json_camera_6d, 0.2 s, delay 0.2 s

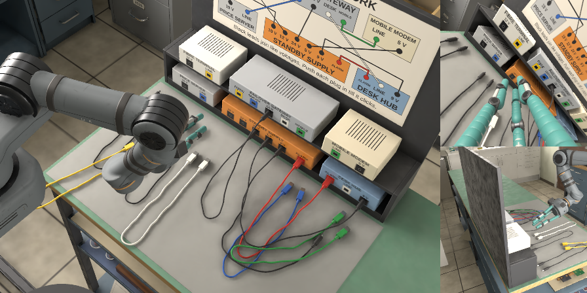R -60 -60 1470, 53 -40 75, 22 -78 -58, 25. Base. Camera 1257, 4 -60 -80
{"arm": {"position": [-0.060, -0.060, 1.470], "rotation": [-0.820, -0.472, 0.324, 0.222, -0.784, -0.579], "gripper": 0.025}, "base": [0.000, 0.000, 0.000]}

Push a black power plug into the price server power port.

{"arm": {"position": [-0.090, -0.023, 1.529], "rotation": [-0.830, -0.463, 0.312, 0.225, -0.788, -0.573], "gripper": 0.025}, "base": [0.000, 0.000, 0.000]}
